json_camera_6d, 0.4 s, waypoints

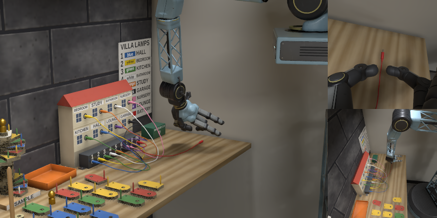R 138 92 2326, 37 61 70, 89 -1 -46, 16, tips 0 -21 158, 30 125 156, 0 18 161, -30 125 157. Base. Camera 709, 0 -97 -23
{"arm": {"position": [0.138, 0.092, 2.326], "rotation": [0.281, -0.789, 0.547, 0.886, -0.006, -0.464], "gripper": 0.016, "thumb": [0.000, -0.021, 0.158], "index": [0.030, 0.125, 0.156], "middle": [0.000, 0.018, 0.161], "ring": [-0.030, 0.125, 0.157]}, "base": [0.000, 0.000, 0.000]}

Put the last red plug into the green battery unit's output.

{"arm": {"position": [0.148, 0.116, 2.332], "rotation": [0.329, -0.782, 0.530, 0.858, 0.013, -0.514], "gripper": 0.016, "thumb": [0.000, -0.021, 0.158], "index": [0.030, 0.125, 0.156], "middle": [0.000, 0.018, 0.161], "ring": [-0.030, 0.125, 0.156]}, "base": [0.000, 0.000, 0.000]}
